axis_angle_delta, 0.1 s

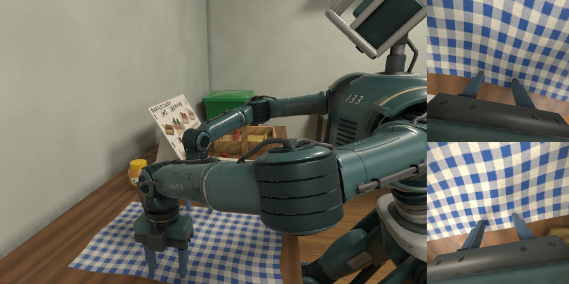R 507 36 820, -1 2 -100, 100 -1 -1, 60. L 505 291 820, 0 0 -100, -100 1 0, 60. Base. Camera 287 734 1248, 23 -93 -30, -97 -23 -3

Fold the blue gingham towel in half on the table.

right position: 0.0 0.0 -1.0; rotation: 0.42 -0.90 -0.11 0.2
left position: 0.0 0.0 -1.0; rotation: -0.26 -0.96 0.07 0.2
